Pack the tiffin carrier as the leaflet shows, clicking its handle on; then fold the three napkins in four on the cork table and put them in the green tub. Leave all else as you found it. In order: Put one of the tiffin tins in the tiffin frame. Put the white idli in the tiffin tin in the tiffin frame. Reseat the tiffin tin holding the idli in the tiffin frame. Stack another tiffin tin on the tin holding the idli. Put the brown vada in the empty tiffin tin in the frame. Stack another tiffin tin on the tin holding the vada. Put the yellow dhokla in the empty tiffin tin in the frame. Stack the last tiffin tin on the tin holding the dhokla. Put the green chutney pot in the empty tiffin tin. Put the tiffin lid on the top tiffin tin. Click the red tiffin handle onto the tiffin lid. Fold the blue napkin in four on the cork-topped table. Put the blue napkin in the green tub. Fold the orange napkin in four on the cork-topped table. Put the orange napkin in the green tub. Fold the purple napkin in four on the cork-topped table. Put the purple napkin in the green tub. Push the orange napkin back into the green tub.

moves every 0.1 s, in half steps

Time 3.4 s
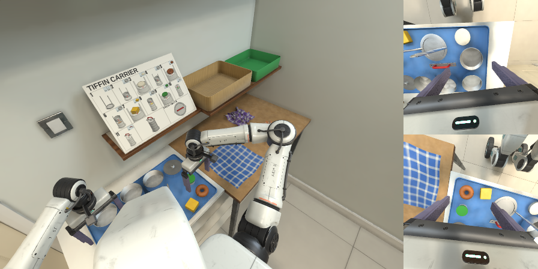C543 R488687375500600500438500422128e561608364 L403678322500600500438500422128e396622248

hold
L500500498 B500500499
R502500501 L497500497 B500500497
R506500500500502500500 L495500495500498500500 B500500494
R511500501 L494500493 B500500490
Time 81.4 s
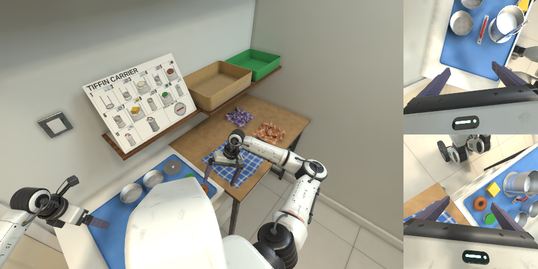C543 R510698376471593478405469495128e595647352 L390672325507598520595500468128e380616237

R459494492501496496500e460496531
R462490495502496493500e462492528
R465488499504496491500e458484529
R469488500506496490500e459476527
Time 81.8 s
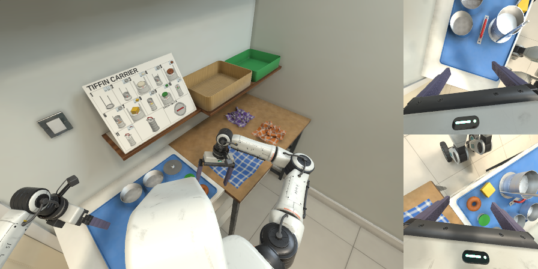C543 R502696375478595479403476491128e586645359 L390672325507598520595500468128e380616237

R474486502508496490500e464474521
R479484505510496489500e465470517 Le500496498
R483482506510498489500e467468515
R488480509510500489500e470470512
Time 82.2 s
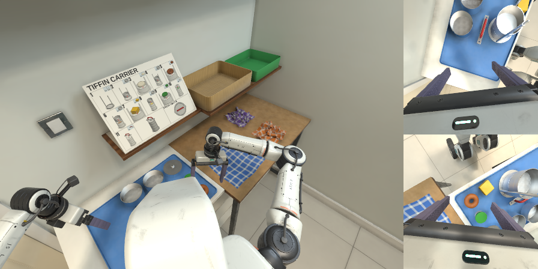C543 R498692376487598485402485488128e578639363 L390672325507598520595500468128e380616237

R492480510512500489500e473468509
R495482512512502489500e479466505
R497482511510502491500e482466502
R499484511508502492500e484472502
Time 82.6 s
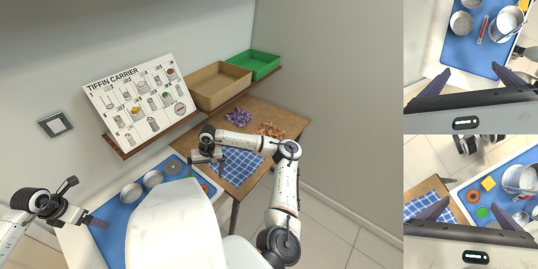C543 R497688378495600493401494488128e573631364 L390672325507598520595500468128e380616237

R499484511509502494500e486478501
R500486510509502494500e490480500
R502488510507502494500e491478498
R502492508505500497500
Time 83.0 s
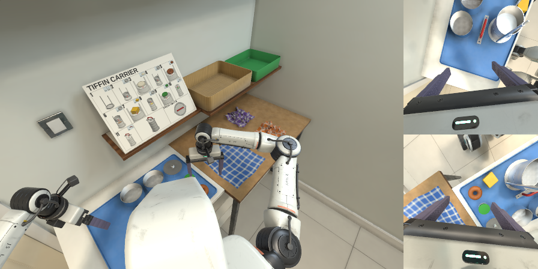C543 R497685381499600499401499489128e570626364 L390672325507598520595500468128e380616237

R499494504503500497500
hold
hold
hold
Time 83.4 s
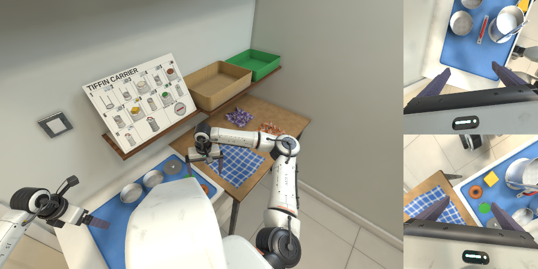C543 R497684381500600500401500489128e569625364 L390672325507598520595500468128e380616237

R498510499500500500495
R495524497500500500484
R491540498
R487550497500500500472
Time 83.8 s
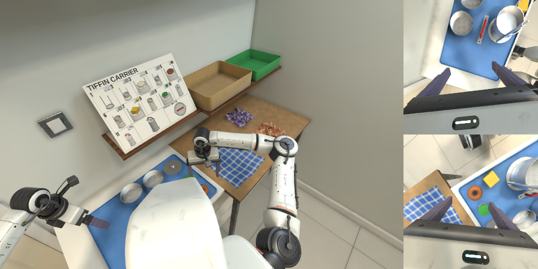C543 R495691381500600500401500489102e569627365 L390672325507598520595500468128e380616237

R484558496
R484560496500500502489
R484562496e489510505
R487562497e487512505
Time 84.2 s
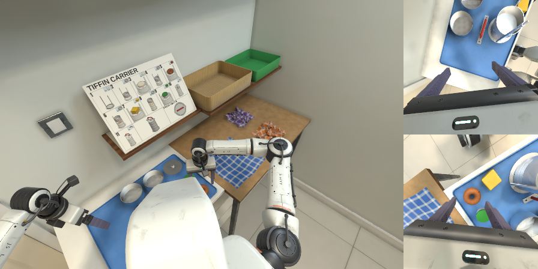C543 R492704380500600500401500489089e566630366 L390672325507598520595500468128e380616237

R491562498500500500500
R496562499
R498556500
R500550500
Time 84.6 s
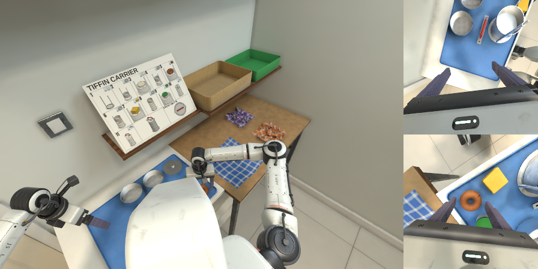C543 R491718379500600500401500489089e564635367 L390672325507598520595500468128e380616237

R500538498
R500524500
hold
R500502500
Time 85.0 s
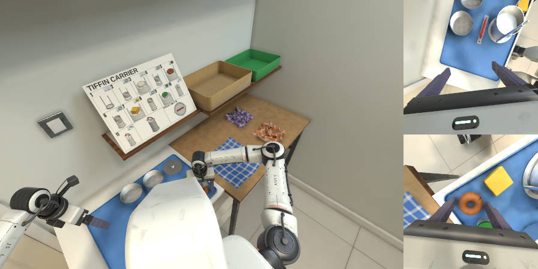C543 R491722379500600500401500489089e563637368 L390672325507598520595500468128e380616237

hold
hold
R500500500500500500497
R500500500500500500496
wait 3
R500500500500500500497
